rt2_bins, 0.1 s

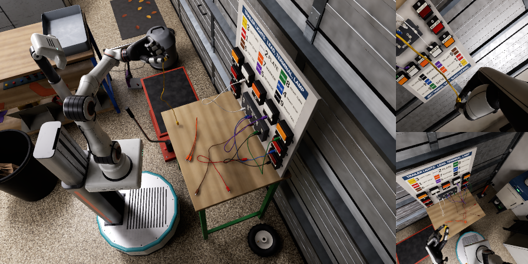R 388 322 605, 67 -68 29, 71 70 0, 0, tips 22 53 177, 23 82 179, 9 64 89, -15 62 79, -31 59 72. Base. Camera 557 -707 1564, -2 53 -85, 100 -5 -5

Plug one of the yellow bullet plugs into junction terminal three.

0 134 130 130 128 128 128 255 128 128 128 128 128 128 128 128 128 128 128 128 128 128 128 128 128 128
